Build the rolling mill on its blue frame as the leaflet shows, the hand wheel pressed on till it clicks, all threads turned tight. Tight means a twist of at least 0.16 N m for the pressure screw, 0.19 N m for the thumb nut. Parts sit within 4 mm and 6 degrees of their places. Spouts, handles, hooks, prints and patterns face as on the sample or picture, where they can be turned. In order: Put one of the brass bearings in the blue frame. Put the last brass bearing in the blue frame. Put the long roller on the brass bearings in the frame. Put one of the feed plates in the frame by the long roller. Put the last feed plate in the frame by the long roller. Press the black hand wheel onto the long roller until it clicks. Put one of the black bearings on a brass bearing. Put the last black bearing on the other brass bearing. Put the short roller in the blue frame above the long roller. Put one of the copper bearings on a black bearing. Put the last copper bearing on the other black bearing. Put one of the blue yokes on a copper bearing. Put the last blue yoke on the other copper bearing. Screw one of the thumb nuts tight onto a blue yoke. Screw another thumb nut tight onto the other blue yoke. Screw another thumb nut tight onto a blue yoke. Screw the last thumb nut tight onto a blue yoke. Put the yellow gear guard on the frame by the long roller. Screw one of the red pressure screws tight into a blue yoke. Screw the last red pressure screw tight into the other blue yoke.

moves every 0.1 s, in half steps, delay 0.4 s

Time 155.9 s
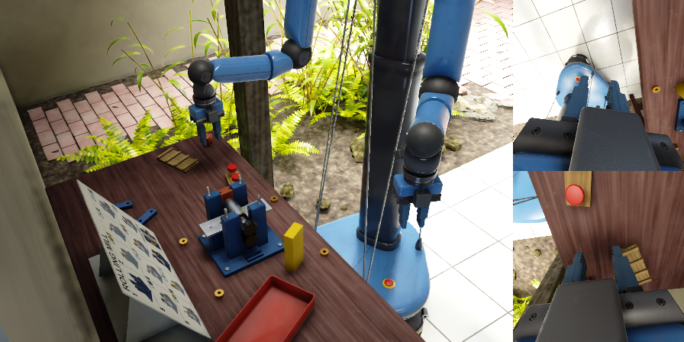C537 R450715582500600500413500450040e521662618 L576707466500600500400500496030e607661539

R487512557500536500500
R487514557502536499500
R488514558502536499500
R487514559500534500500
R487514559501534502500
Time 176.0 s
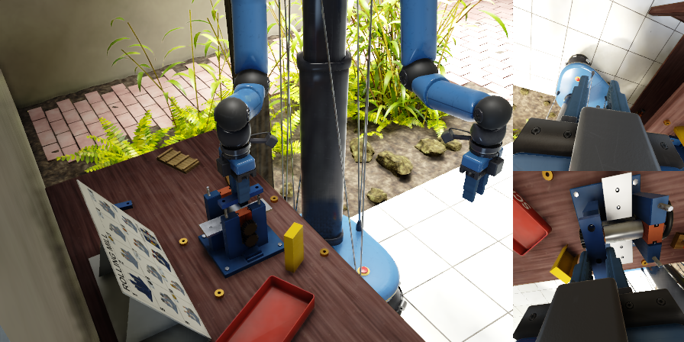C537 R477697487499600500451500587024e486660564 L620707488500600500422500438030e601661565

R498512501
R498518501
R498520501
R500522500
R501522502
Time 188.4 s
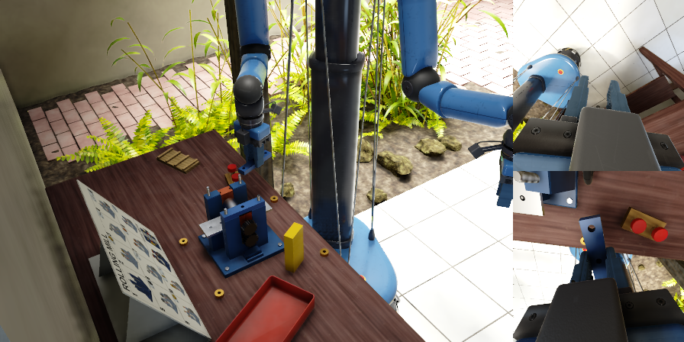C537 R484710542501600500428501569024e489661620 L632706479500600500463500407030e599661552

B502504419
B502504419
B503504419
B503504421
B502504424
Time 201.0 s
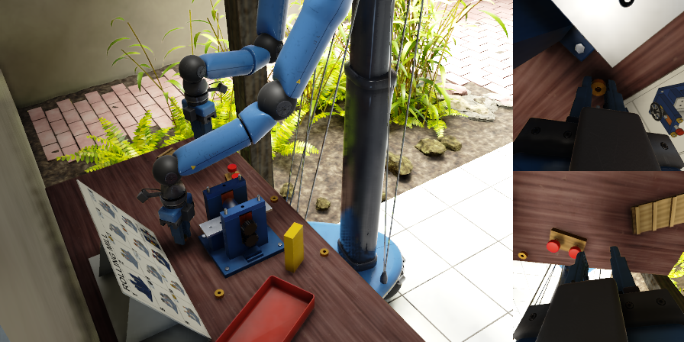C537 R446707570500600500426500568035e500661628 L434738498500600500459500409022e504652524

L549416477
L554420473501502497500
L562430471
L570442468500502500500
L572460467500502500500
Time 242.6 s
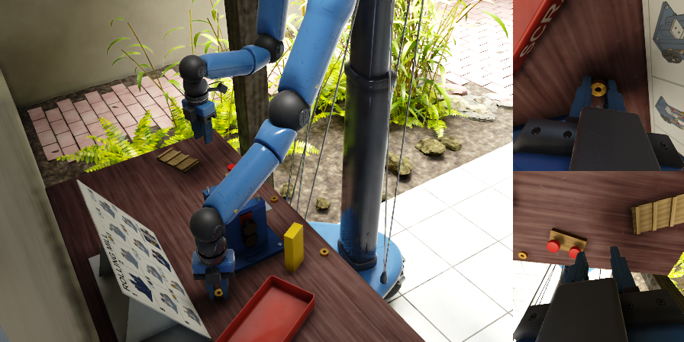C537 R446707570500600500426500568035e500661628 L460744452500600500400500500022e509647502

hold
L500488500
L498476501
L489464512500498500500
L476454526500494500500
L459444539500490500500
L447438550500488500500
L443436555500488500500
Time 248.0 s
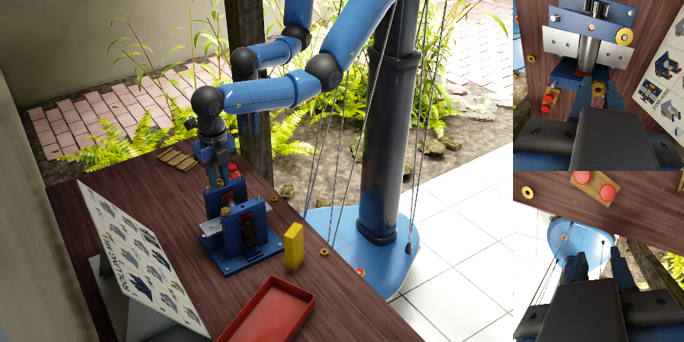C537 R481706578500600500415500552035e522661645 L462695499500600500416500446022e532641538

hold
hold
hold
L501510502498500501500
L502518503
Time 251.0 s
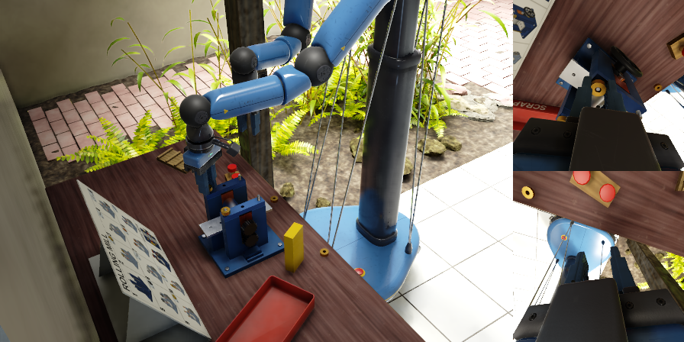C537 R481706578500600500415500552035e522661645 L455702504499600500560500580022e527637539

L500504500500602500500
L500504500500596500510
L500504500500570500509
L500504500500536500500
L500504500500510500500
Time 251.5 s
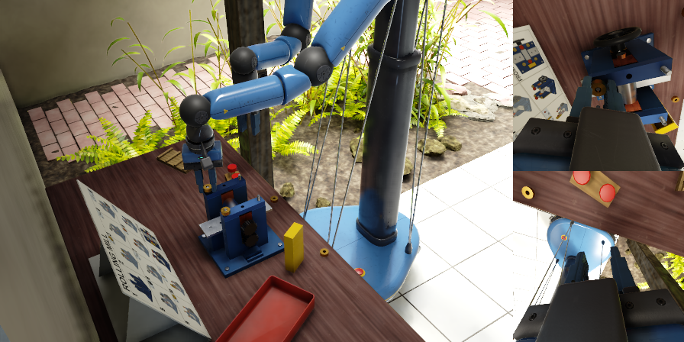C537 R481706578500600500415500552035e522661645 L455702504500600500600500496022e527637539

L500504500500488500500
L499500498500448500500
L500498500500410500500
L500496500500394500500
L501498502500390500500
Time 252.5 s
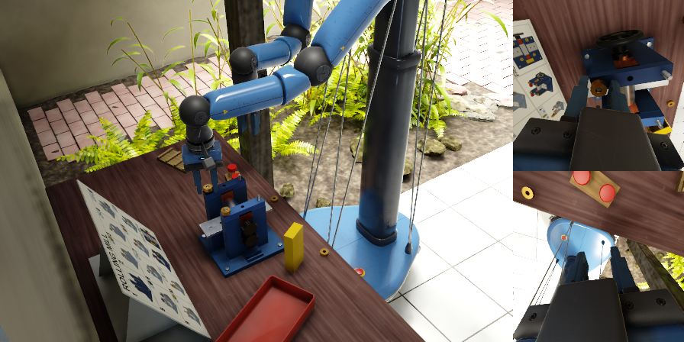C537 R481706578500600500415500552035e522661645 L455703504500600500597500523031e527637538

L500498500500390500500
L500500500500390500500
L501500502500390500500
L500500500500390500500
L502500499501390502500
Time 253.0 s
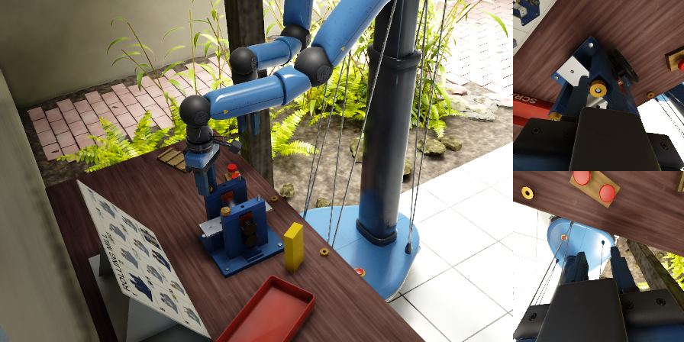C537 R481707578500600500415500552035e522661645 L455703504500600500529500596031e527637539

L502498499501392502500
L501498502500390500500
L500498500500390500500
L500500500500390500500
L500500500500390500500
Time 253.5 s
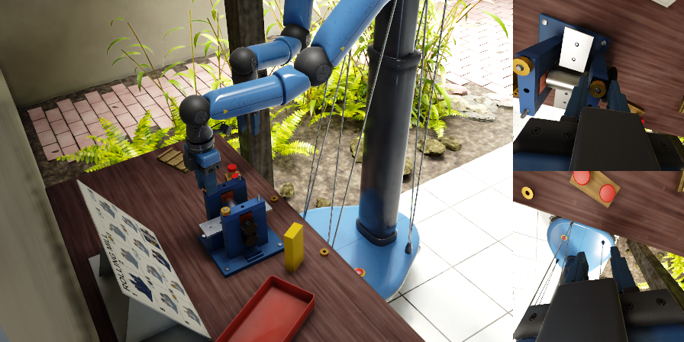C537 R481707578500600500415500552035e522661645 L455703504499600500432500573031e527637539

L500498500500390500500
L500498500500392500500
L501500502500390500500
L501500502500390500500
L500498500498390501500
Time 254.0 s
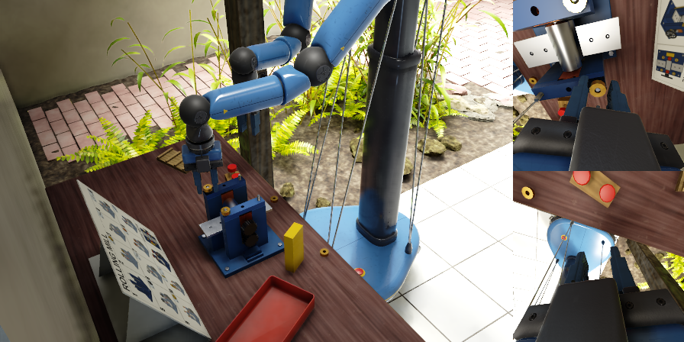C537 R481707578500600500415500552035e522661645 L455703504500600499402500478031e527637539

L500498500498390501500
L501500502501398502494
L500500500501434502500
L502500499500472500500
L500498500500494500494
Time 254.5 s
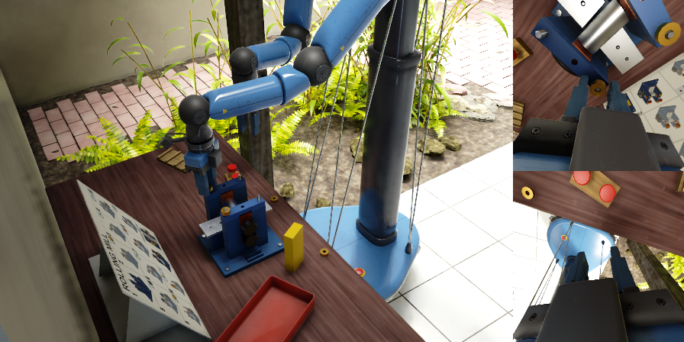C537 R481707578500600500415500552035e522661645 L455702504500600499469500405031e526637539

L500498500500500500494
hold
L500498500500500500494
hold
hold
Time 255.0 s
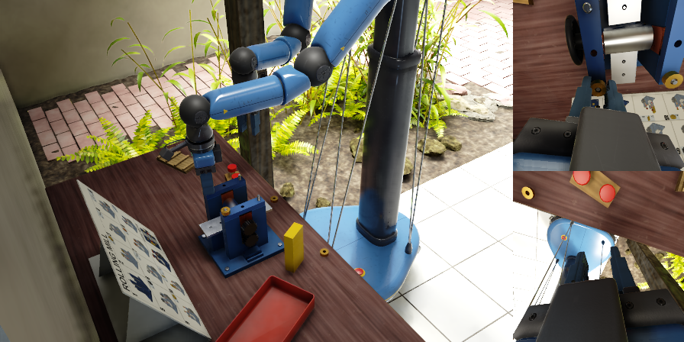C537 R481707578500600500415500552035e522661645 L455703504500600500521500402023e527637539

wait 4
L500498500500546500500
L500498500500594500500
L500498500500608500500
L500498500500608500500
L500498500500610500500
L500498500498610501500
L500498500498610501500
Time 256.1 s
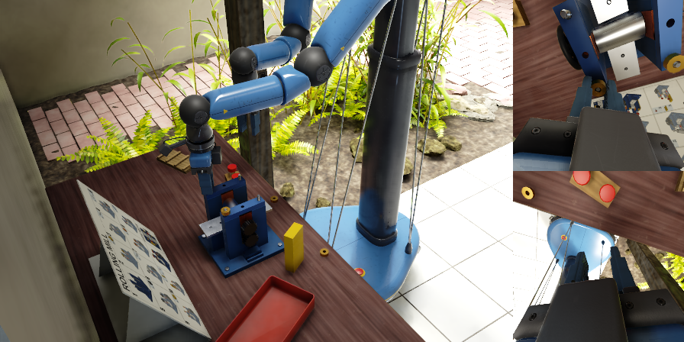C537 R481707578500600500415500552035e522661645 L455703504500600500486500401022e527637539

L500498500500610500500
L500498500500610500500
L500498500498610501500
L500498500498610501500
L500498500500610500500
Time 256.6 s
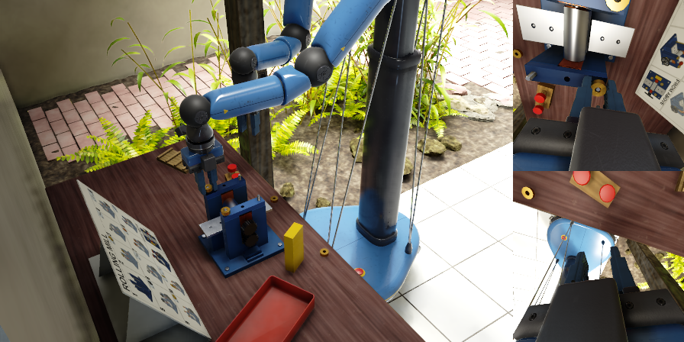C537 R481707578500600500415500552035e522661645 L455703504500600500408500462022e527638539

L500498500500610500500
L500498500498610501500
L500498500498610501500
L500498500500610500500
L500498500499610498500
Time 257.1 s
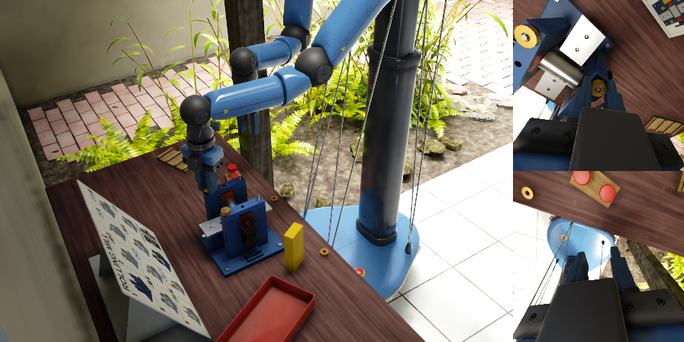C537 R481707578500600500415500552035e522661645 L455703504500600500420500560022e527638539

L500498500498610501500
L500498500500610500500
L500498500500610500500
L500498500498610501500
L500498500498610501500
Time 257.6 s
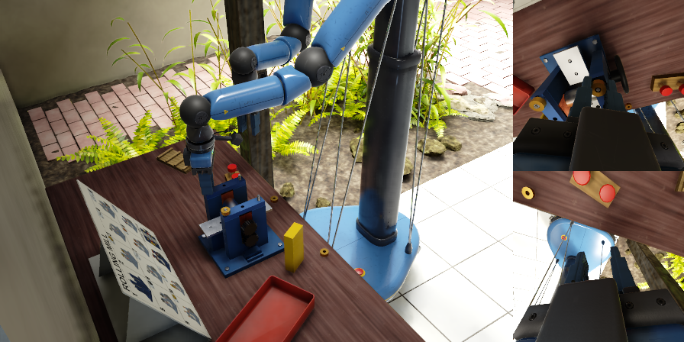C537 R481707578500600500415500552035e522661645 L455703504500600500512500599022e527637539

L500498500500610500500
L500498500500608500500
L500498500498610501500
L500498500498604501510
L500498500500572500509
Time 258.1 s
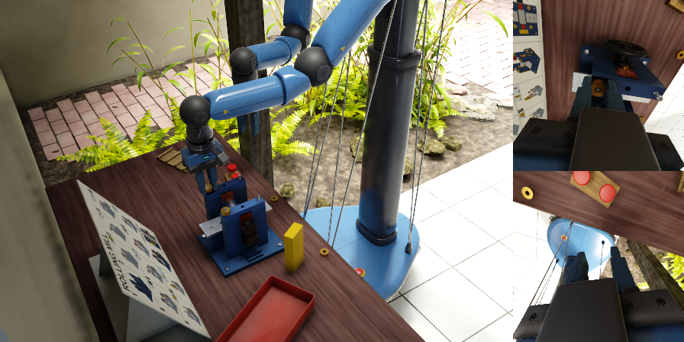C537 R481707578500600500415500552035e522661645 L455703504500600500592500539022e527637539

L500498500500536500500
L500498500500508500500
L501500502500486500500
L501500502500446500500
L501500502500410500500
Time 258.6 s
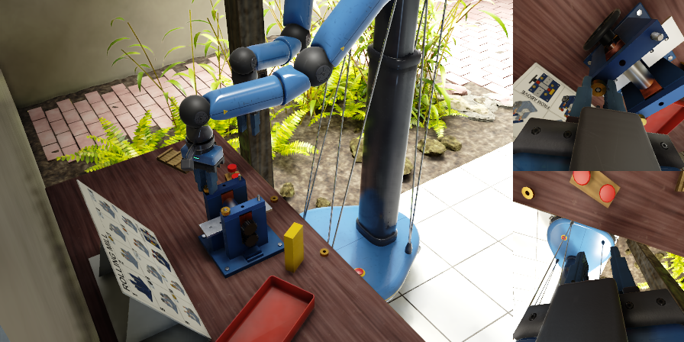C537 R481707578500600500415500552035e522661645 L455703504500600500587500451022e526637539

L500500500500394500500
L500500500500390500500
L500498500500390500500
L501498502500390500500
L501500502500390500500
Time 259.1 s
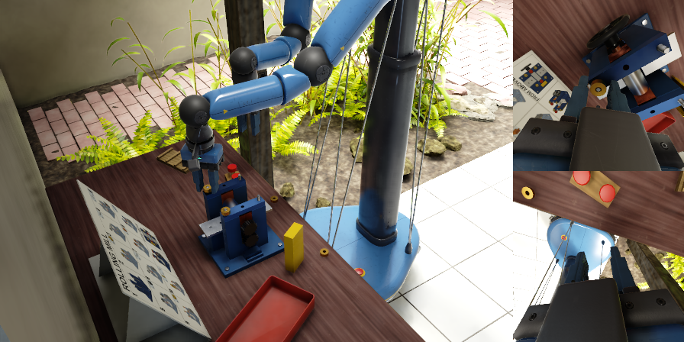C537 R481707578500600500415500552035e522661645 L455703504500600500598500482031e527637539

L500500500500392500500
L502500499500392500500
L502498499500390500500
L500500500500390500500
L500500500500390500500
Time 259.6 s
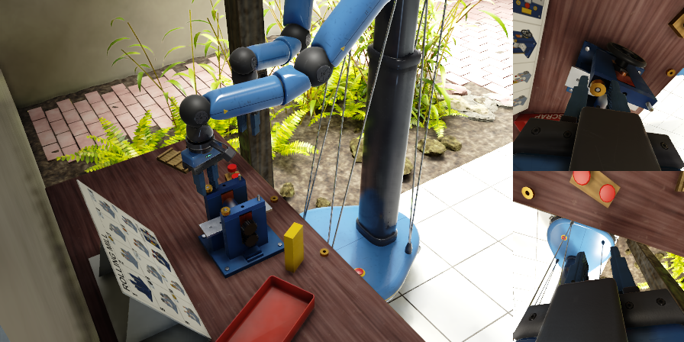C537 R481707578500600500415500552035e522661645 L455703504500600500565500576031e527637539

L500498500500390500500
L500498500500390500500
L500500500501390502500
L501500502501390502500
L501500502500390500500
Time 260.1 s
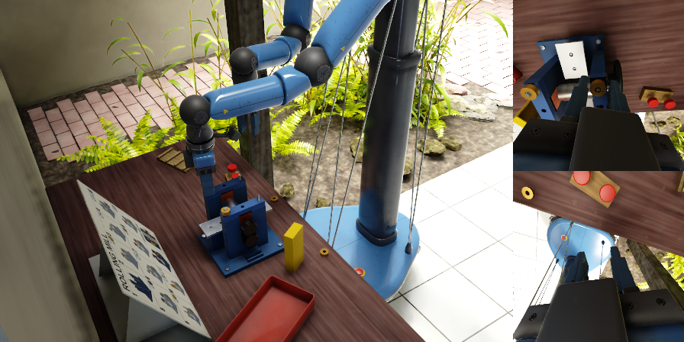C537 R481707578500600500415500552035e522661645 L455703504500600500468500595031e527637539

L500498500500390500500
L500498500500390500500
L500500500500392500500
L500500500500392500500
L500498500500390500500
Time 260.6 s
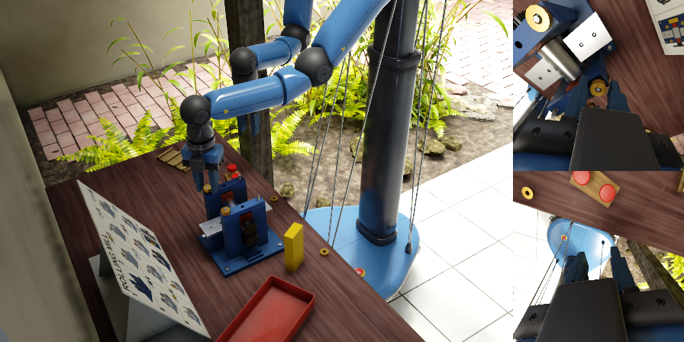C537 R481707578500600500415500552035e522661645 L455703504500600500402500520031e527638539

L501498502500390500500
L501500502500390500500
L500500500500390500500
L500500500500398500494
L500500500500434500500
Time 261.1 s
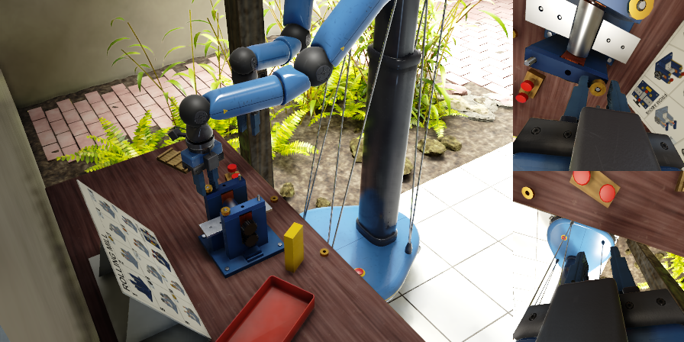C537 R481707578500600500415500552035e522661645 L455703504500600500433500426031e527637539

L500500500500472500500
L500498500
hold
L500498500498500501494
hold
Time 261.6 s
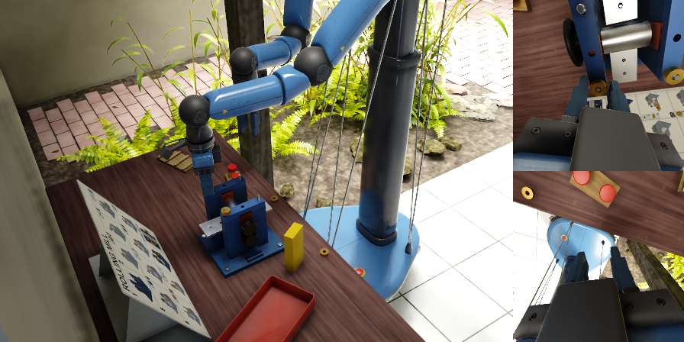C537 R481707578500600500415500552035e522661645 L455703504500600500517500401031e526637539

L501500502500500500494
hold
hold
L501500502500546500500
L500500500500594500500
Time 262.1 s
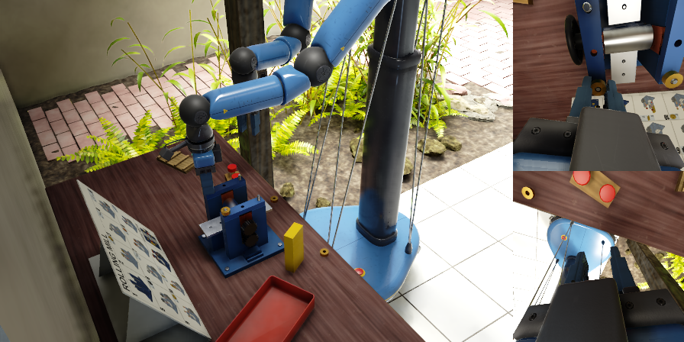C537 R481707578500600500415500552035e522661645 L455703504500600500521500402022e527637539

L500500500500608500500
L500500500500610500500
L500500500500610500500
L500500500500610500500
L500500500500610500500
L500500500500610500500
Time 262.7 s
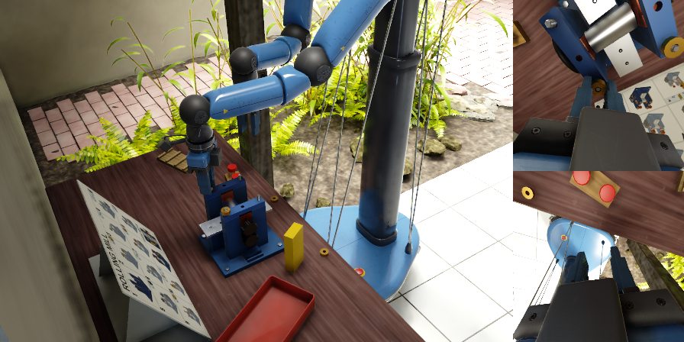C537 R481707578500600500415500552035e522661645 L455703504500600500466500406022e527637539

L500500500500610500500
L500500500498610501500
L500500500498608501500
L500500500499610498500
L500500500499610498500
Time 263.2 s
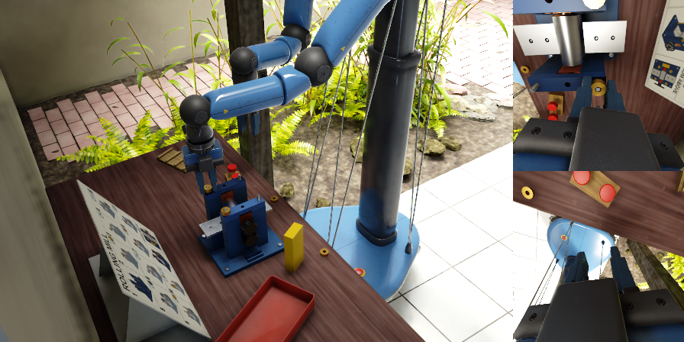C537 R481707578500600500415500552035e522661645 L455703504500600500402500482022e527637539

L500500500500610500500
L500500500500610500500
L500500500498610501500
L500500500498610501500
L500500500500610500500
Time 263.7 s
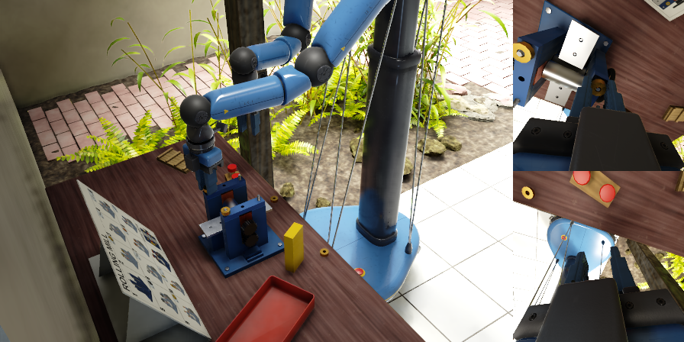C537 R481707578500600500415500552035e522661645 L455703504500600500434500575022e527638539

L500500500500610500500
L500500500498610501500
L500500500498610501500
L500500500500610500500
L500500500500610500500
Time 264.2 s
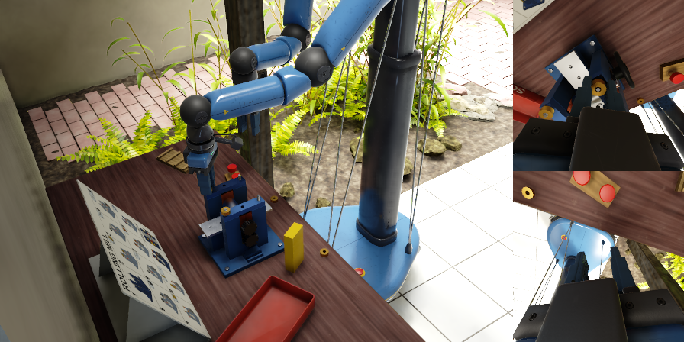C537 R481707578500600500415500552035e522661645 L455703504500600501532500595022e527637539

L501500502498610501500
L501500502498610501500
L501500502500604500510
L501500502500572500509
L501500502500536500500
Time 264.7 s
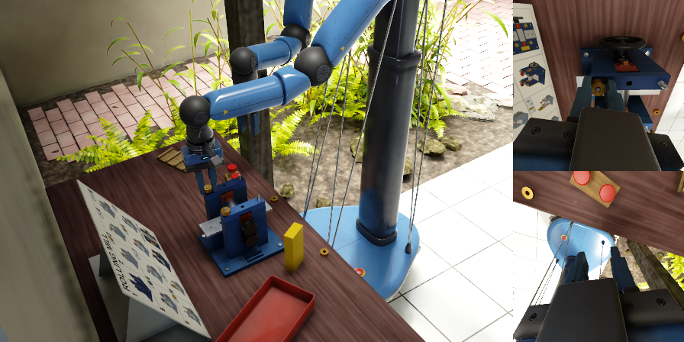C537 R481707578500600500415500552035e522661645 L455703504500600501598500520022e527637538

L500500500500508500500
L500498500500486500500
L500498500500446500500
L500500500500410500500
L500500500500394500500
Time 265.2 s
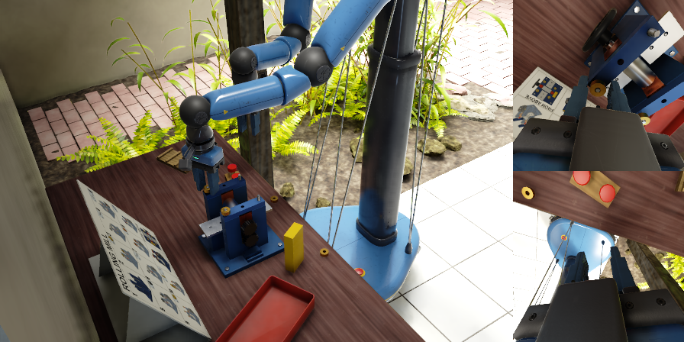C537 R481707578500600500415500552035e522661645 L455703504500600500585500447031e527637539

L500498500500390500500
L500498500500390500500
L500500500500390500500
L500500500500390500500
L500500500500390500500
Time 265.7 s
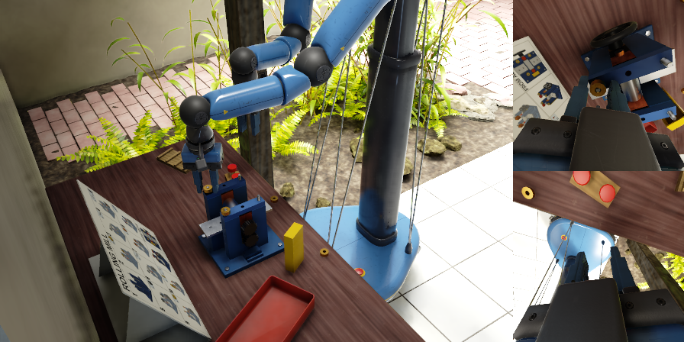C537 R481707578500600500415500552035e522661645 L455703504500600500600500502031e527637539

L500500500500390500500
L501500502500390500500
L501498502500390500500
L500498500500390500500
L500500500500390500500
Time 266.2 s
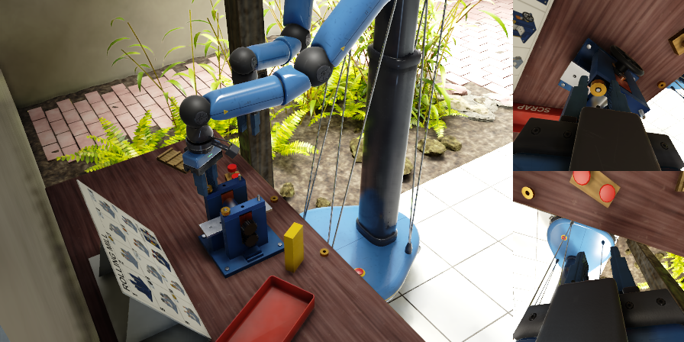C537 R481707578500600500415500552035e522661645 L455703504500600500549500587031e527637539

L500500500500390500500
L500500500500390500500
L500498500501390502500
L500498500501390502500
L503500501500390500500
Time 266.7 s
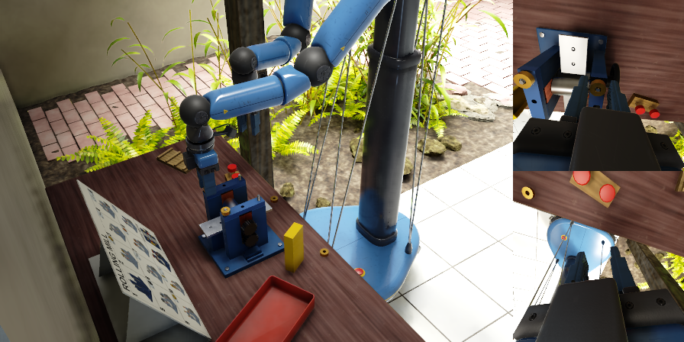C537 R481707578500600500415500552035e522661645 L455703504500600500449500586031e527637539

L503500501500392500500
L500500500500390500500
L500498500500390500500
L500498500500390500500
L500500500500390500500
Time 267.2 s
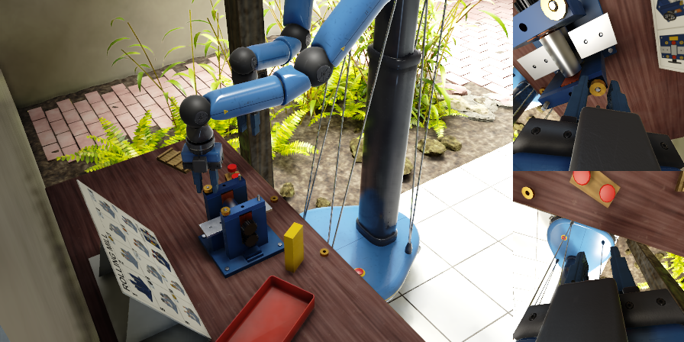C537 R481707578500600500415500552035e522661645 L455703504500600500400500499031e527637539

L500500500500390500500
L500500500500390500500
L500498500500398500494
L500498500500434500500
L500498500498472501500
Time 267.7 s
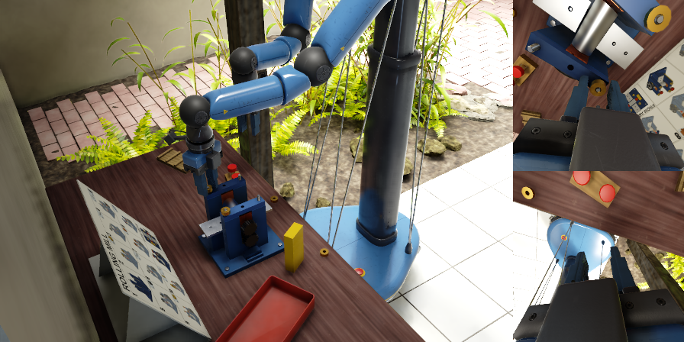C537 R481707578500600500415500552035e522661645 L455703504500600500450500413031e527637539

hold
L501500502500500500500
L501500502500500500494
L500500500500500500500
hold
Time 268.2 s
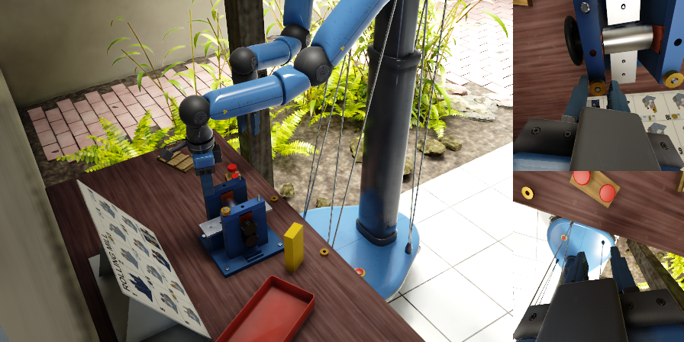C537 R481707578500600500415500552035e522661645 L455703504500600500520500402031e527637539

L500500500500500500494
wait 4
L500502500
hold
hold
L500502500500548500500
L500502500500594500500
L500502500500608500500
L500502500500610500500
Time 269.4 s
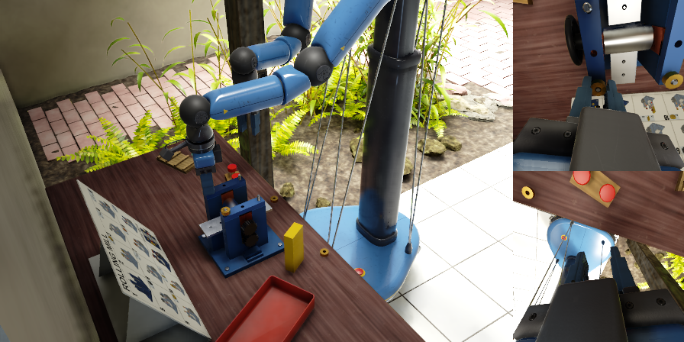C537 R481706578500600500415500552035e522661645 L455703504500600499521500402022e527637539

L500502500500610500500
L500502500499612498500
L500502500499610498500
L500502500500610500500
L500502500500610500500
